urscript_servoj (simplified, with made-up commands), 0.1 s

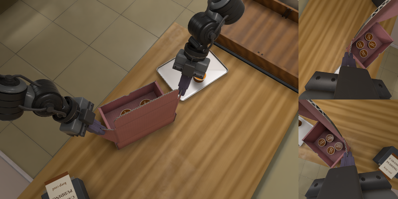R joints 17 42 -44 100 -46 -33 49, 447 -156 989, 32 37 -87, 76 -64 1, 2. L joints 21 39 -48 98 -46 -33 49, 453 127 990, 31 -39 -87, -79 -61 -1, 2. Torso joints 756. Base. Camera 708 -153 1721, -34 22 -91, 49 87 2
right: servoj([0.2902, 0.7357, -0.7735, 1.7444, -0.7949, -0.5750, 0.8498])
right: rq_move(250)
left: servoj([0.3589, 0.6863, -0.8429, 1.7108, -0.8011, -0.5841, 0.8519])
left: rq_move(250)
set_torso([0.756])
set_base([0.000, 0.000, 0.0000])

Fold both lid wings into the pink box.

right: servoj([0.2158, 0.7253, -0.7681, 1.8056, -0.6636, -0.6861, 0.9088])
right: rq_move(255)
left: servoj([0.2859, 0.6801, -0.8399, 1.7747, -0.6694, -0.6996, 0.9105])
left: rq_move(255)
set_base([0.000, 0.000, -0.0002])
